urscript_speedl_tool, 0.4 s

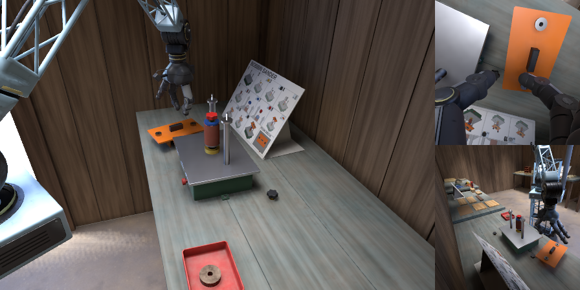R -143 483 1085, 0 100 -1, -61 0 79, 34, tips 0 -30 176, 30 122 159, 0 27 178, -30 124 157. Camera 663, 0 52 86, 100 1 0

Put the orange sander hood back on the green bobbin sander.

speedl(in_tool([-0.009, 0.133, 0.134, 0.00, 0.00, 0.18]), a=5)
rq_move(197)
set_thumb([0.000, 0.000, 0.000])
set_index([0.000, -0.002, 0.002])
set_middle([0.000, 0.000, 0.000])
set_ring([0.000, -0.006, 0.001])
